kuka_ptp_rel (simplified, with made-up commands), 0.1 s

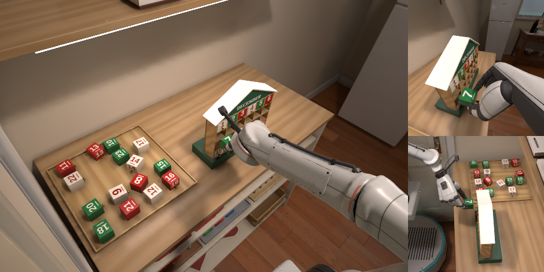R joints 5 -19 134 -62 47 109, 532 -144 179, 52 6 -85, 10 -100 -2, 22, tips 21 36 176, 22 95 178, 9 64 89, -14 61 79, -31 60 72. Torso joints 448. Base. Camera 89 345 852, 55 -44 -71, -58 -81 6

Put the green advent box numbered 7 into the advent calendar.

PTP_REL {A1 0.03, A2 -0.06, A3 0.21, A4 -0.61, A5 -0.39, A6 0.80}
GRIP(6.8)
